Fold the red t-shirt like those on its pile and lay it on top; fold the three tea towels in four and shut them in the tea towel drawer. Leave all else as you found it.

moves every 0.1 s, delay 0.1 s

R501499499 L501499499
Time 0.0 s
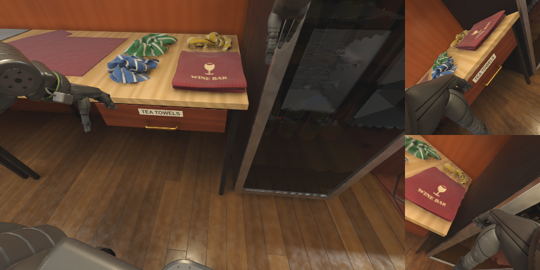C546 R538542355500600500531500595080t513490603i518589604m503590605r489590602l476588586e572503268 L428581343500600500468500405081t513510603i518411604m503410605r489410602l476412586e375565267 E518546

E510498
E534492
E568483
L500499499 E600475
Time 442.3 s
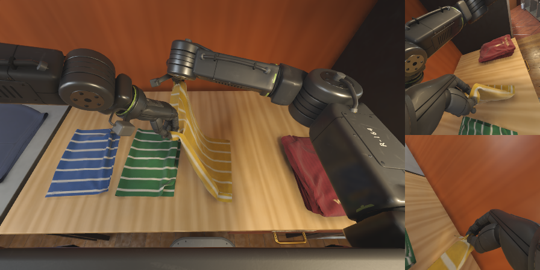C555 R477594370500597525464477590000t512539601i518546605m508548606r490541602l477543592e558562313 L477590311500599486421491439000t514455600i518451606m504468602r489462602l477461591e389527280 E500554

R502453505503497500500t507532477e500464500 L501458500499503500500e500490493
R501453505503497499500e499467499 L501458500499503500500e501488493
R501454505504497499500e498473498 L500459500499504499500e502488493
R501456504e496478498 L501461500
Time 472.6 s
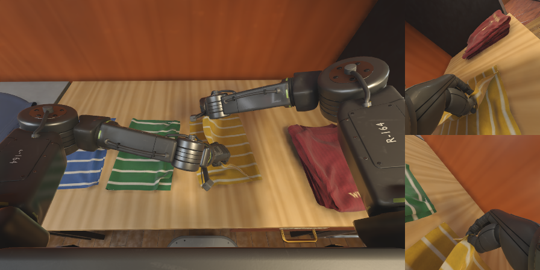C555 R501637369500599513475488596000t511540601i518546605m508549606r490541602l477543592e567558312 L511637313500600508418504443000t514454600i518451606m504468602r489461602l477461591e419578305 E500554

R483521495496500500500e482520501 L482522495500478498500e494523487
R484521495496500500500e485524500 L484522495500479499500e496521488
R488521496496500500500e488523499 L488521495500480499500e500521489
R492520497496500500500e489520499 L492520496500482499500e503521490
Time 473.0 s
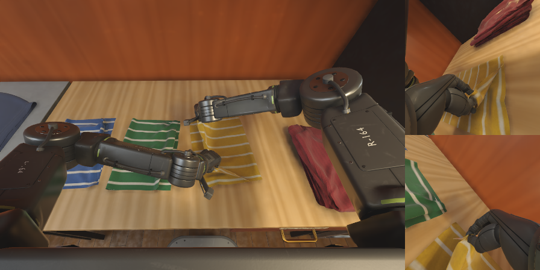C555 R495644368500600508475492597000t511540601i518546605m508549606r490541602l477543592e561563313 L505644312500600507434505425000t514454600i518451606m504468602r489461602l477461591e416587301 E500554

R496519498e492518498 L496519497501486499500e505518492
R499517499498500500500e496518497 L499518498501489499500
R501515499e498518497 L501516499500492500500
R502513499499500500500e499517497 L502514499500494500500
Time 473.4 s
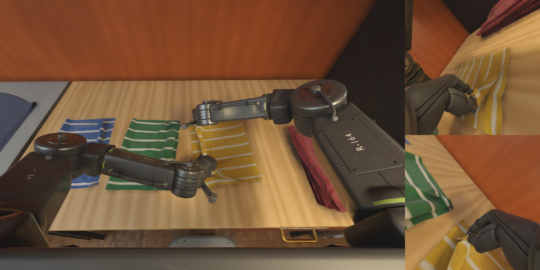C555 R494650368500600505475496597000t511540601i518546605m508549606r490541602l477543592e558569312 L504650311500600508447507416000t514454600i518451606m504468602r489461602l477461591e417593298 E500554

R503512499 L502511499500496500500
R502509500 L502509499500496500500
R502507499 L502507499
hold
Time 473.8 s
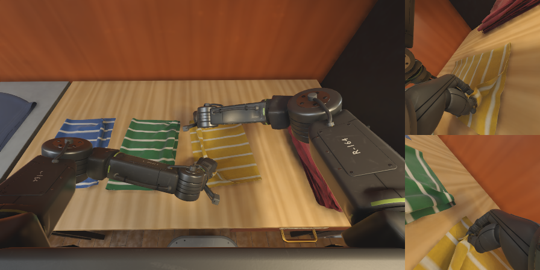C555 R494654368500600504475497597000t511540601i518546605m508549606r490541602l477543592e558574311 L504654311499600507451506413000t514454600i518451606m504468602r489461602l477461591e419596297 E500554

L501502499
R501500499499500500500
R501500499
hold
